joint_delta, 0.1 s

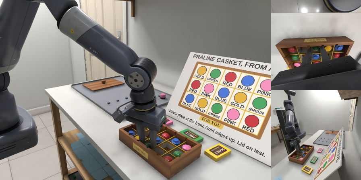R joints 57 48 77 12 51 106, 379 -423 48, 18 2 -98, -18 98 -1, 30. Torso joints 426. Base. Camera 9 -754 393, 65 68 -34, 72 -69 1

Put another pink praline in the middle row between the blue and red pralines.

R497484498497517508500 B500500500
